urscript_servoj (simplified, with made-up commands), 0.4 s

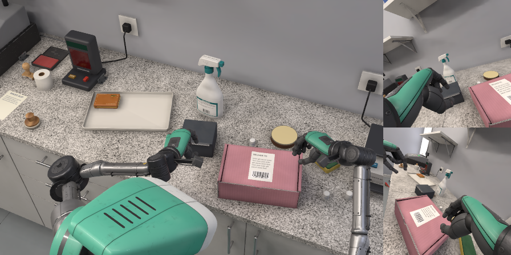R joints 66 46 -28 84 98 -76 -19, 584 -198 194, 1 43 -90, 66 67 33, 14, tips 15 31 124, 21 60 126, 4 60 125, -13 61 122, -28 64 110. L joints 75 46 -55 139 23 -100 88, 486 100 210, 53 -17 -83, -83 -31 -47, 13, tips 15 -27 124, 15 -67 125, 6 -43 74, -10 -41 66, -21 -39 60. Torso joints 240. Base. Camera -380 -333 1295, 62 32 -72, 41 -91 -5
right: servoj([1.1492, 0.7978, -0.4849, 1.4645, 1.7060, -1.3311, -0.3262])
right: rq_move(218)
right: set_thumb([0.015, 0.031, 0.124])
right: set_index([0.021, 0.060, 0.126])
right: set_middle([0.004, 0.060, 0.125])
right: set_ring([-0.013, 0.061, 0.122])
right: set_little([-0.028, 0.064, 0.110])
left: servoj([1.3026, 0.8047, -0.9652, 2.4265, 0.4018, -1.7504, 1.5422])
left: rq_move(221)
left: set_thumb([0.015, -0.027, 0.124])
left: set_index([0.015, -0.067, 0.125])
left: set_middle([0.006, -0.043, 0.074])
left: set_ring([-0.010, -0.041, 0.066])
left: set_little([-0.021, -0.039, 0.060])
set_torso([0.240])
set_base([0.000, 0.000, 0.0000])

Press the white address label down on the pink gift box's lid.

right: servoj([1.1868, 0.6298, -0.5661, 1.3928, 1.6453, -1.3050, -0.4594])
right: rq_move(240)
right: set_thumb([0.015, 0.037, 0.124])
right: set_index([0.021, 0.056, 0.125])
right: set_middle([0.004, 0.057, 0.125])
right: set_ring([-0.013, 0.058, 0.122])
right: set_little([-0.028, 0.060, 0.110])
left: servoj([1.3019, 0.8057, -0.9647, 2.4267, 0.4021, -1.7489, 1.5424])
left: rq_move(220)
left: set_index([0.015, -0.066, 0.126])
set_base([0.000, 0.000, -0.0003])
